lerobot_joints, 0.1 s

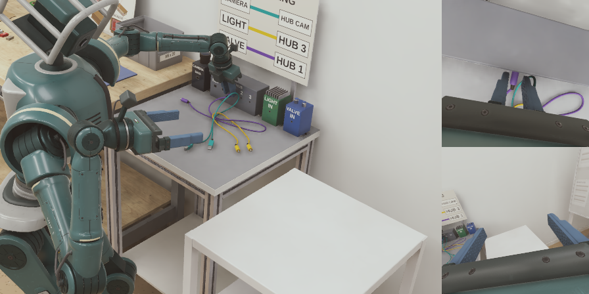R joints 36 44 31 141 -100 86 11, 376 -271 427, 86 50 -7, 50 -86 8, 110. L joints 31 79 -30 79 66 -76 47, 445 631 65, 22 25 -94, 77 -63 1, 24. Torso joints 401. Base. Camera 489 -1444 1100, -3 85 -52, 100 7 6
{"right_j1.pos": 35.9, "right_j2.pos": 43.8, "right_j3.pos": 31.2, "right_j4.pos": 141.0, "right_j5.pos": -100.1, "right_j6.pos": 86.5, "right_j7.pos": 11.4, "right_grip.pos": 100, "left_j1.pos": 31.2, "left_j2.pos": 78.8, "left_j3.pos": -30.0, "left_j4.pos": 79.1, "left_j5.pos": 66.4, "left_j6.pos": -75.5, "left_j7.pos": 47.3, "left_grip.pos": 22, "t1.pos": 401.0, "forward.pos": 0.0, "left.pos": 0.0, "turn_left.pos": 0.0}

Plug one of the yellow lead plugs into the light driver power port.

{"right_j1.pos": 35.9, "right_j2.pos": 43.8, "right_j3.pos": 31.3, "right_j4.pos": 141.0, "right_j5.pos": -100.1, "right_j6.pos": 86.5, "right_j7.pos": 11.3, "right_grip.pos": 100, "left_j1.pos": 30.8, "left_j2.pos": 82.4, "left_j3.pos": -28.8, "left_j4.pos": 86.2, "left_j5.pos": 68.9, "left_j6.pos": -77.3, "left_j7.pos": 48.5, "left_grip.pos": 22, "t1.pos": 401.0, "forward.pos": 0.2, "left.pos": 0.2, "turn_left.pos": 0.0}
